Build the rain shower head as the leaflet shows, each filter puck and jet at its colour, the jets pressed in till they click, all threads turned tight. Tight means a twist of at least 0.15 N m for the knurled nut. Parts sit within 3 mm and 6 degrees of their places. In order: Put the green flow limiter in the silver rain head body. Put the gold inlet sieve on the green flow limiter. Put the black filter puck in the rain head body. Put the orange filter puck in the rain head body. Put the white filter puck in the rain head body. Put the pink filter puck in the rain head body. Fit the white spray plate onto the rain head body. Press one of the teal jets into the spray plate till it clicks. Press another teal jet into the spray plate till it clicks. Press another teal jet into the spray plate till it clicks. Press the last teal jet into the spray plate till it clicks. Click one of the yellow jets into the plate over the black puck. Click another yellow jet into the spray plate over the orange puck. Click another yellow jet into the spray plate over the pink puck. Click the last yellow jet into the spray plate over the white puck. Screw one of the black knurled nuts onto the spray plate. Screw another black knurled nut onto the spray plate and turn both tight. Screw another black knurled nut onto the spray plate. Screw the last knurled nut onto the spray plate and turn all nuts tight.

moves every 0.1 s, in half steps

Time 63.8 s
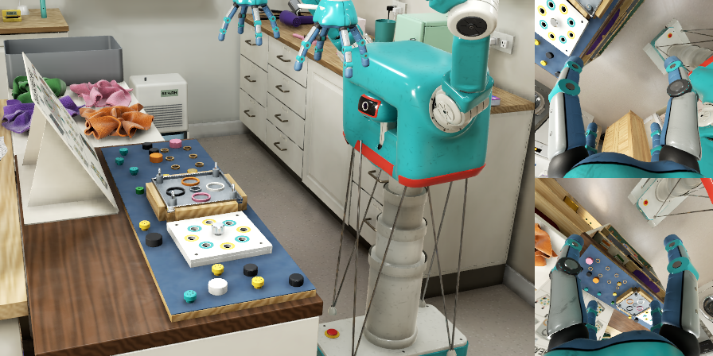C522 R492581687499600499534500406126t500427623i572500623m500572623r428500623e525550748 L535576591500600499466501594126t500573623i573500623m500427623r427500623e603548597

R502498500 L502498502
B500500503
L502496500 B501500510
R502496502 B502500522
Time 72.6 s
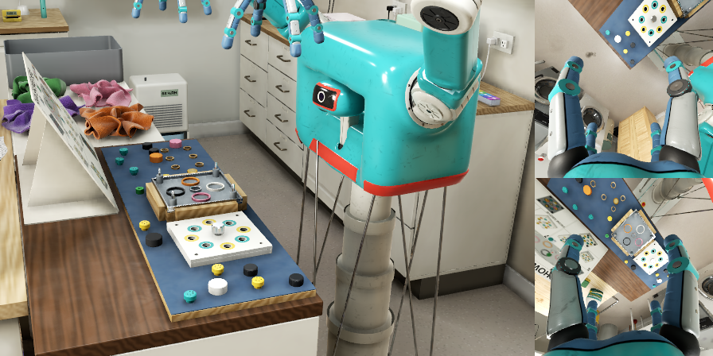C522 R456553599500600500540500408126t500427623i572500623m500572623r428500623e476534660 L504548505500600499460501592126t500573623i573500623m500427623r427500623e568529508

R489536510509476493500e488514502 L500498502500474500500e507488509
R482562517513468490500e481516511 L500498502500466500500e510482515
R479580523513466490500e477514522 L502496502500462500500e510482515
R477590525511468490500e471524524 L502496502500462500500
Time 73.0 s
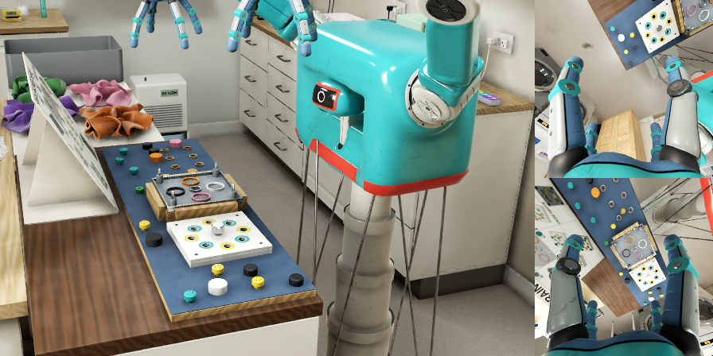C522 R452568603505599509560504420126t500427623i572500623m500572623r428500623e472537662 L504548505500600499438501578126t500573623i573500623m500427623r427500623e569526510

R477592524510468488500e468536517 L502496502500462500500
R475594524510466486500e466546513 L500498500500442500500
R477592524508466487500e467550511 L500498500500414500500t500498500i498500500m500502500r502500500
R479592523508468487500e471552506 L491510509500416500500t500490500i490500500m500510500r510500500
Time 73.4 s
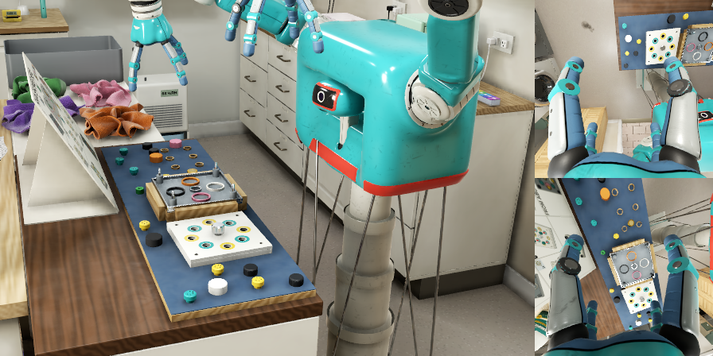C522 R446588608511598518578503438126t500427623i572500623m500572623r428500623e465546666 L503548505500600500408500539126t500571623i571500623m500429623r429500623e570524512

R479592523508468487500e474554502 L479528521500440500500t500488500i488500500m500512500r512500500
R477594522508468487500e477552497 L464548531500458500500t500490500i489500500m500511500r511500500
R477594522508468485500 L453568537500462500500t500493500i489500500m500511500r511500500
R479588521508470483500 L449576540500464502500t500494500i489500500m500511500r511500500
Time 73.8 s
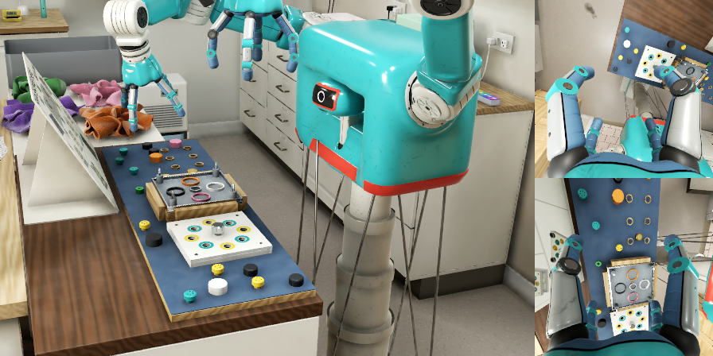C522 R441609613517595528591496458126t500427623i572500623m500572623r428500623e460557665 L494561512500600500400500507100t500558624i556500624m500444624r444500624e566524513

R481584521508470483500 L449580542500464502500t500495500i489500500m500511500r511500500e465504511
R486568516506470483500 L449578542500462500500t500494500i489500500m500511500r511500500
R492552511506470483500 L449578542500462500500t500493500i489500500m500511500r511500500
R495530507504478487500 L451580539500464500500t500492500i488500500m500512500r512500500
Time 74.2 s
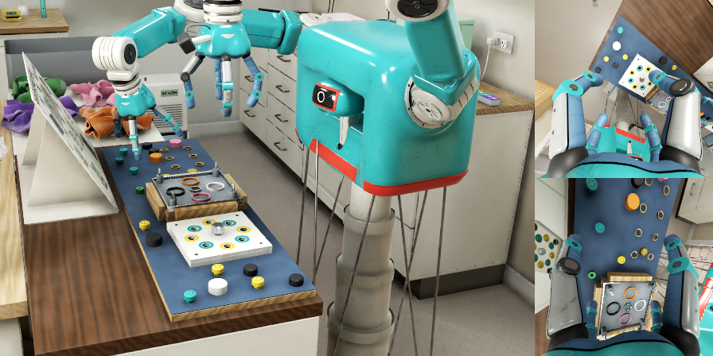C522 R438622616521591536596487476126t500427623i572500623m500572623r428500623e459569662 L484576519500600499401500483082t500551624i544500624m500456624r456500624e557526516

L451582539500464500500t500492500i488500500m500512500r512500500
R500498502 L451582541500462502500t500492500i488500500m500512500r512500500
L451580541500462502500t500490500i494500500m500506500r506500500
L453582539502464500500t500488500i494500500m500506500r506500500e440522529
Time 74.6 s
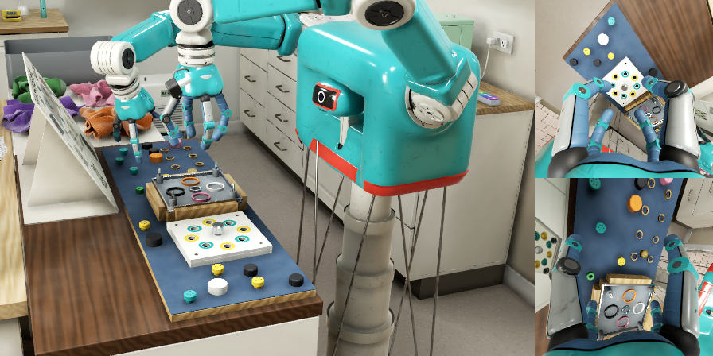C522 R438624616522590538597485480126t500427623i572500623m500572623r428500623e459570661 L472597529500600500411500454056t500538624i531500624m500469624r469500624e545530520

L451582537502464500500t500487500i496500500m500504500r504500500
L451580537500464502500t500497499i494500499m500506499r506500499
L453582539498462500500t500499500i498500500m500502500r502500500e441548523
L453582537500462500500t500497499i497500499m500503499r503500499e440558521
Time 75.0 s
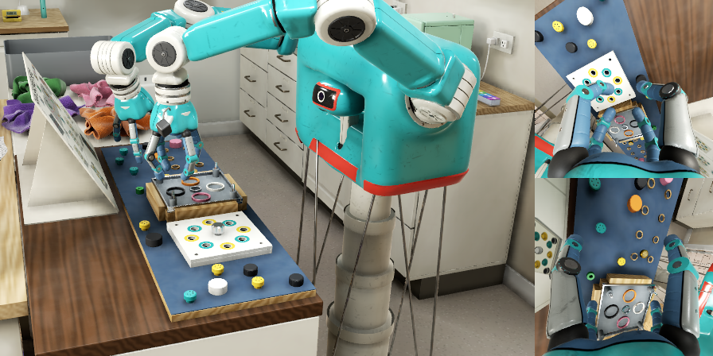C522 R438624616522590538597485480126t500427623i572500623m500572623r428500623e459570661 L461615537501600499427500431045t500531623i527500623m500473623r473500623e531537526

L453584537500462502500t500494499i496500499m500504499r504500499
L457582537500462500500t500497500i501500500m500499500r499500500
L460576534500464500500
L468562527500464502500
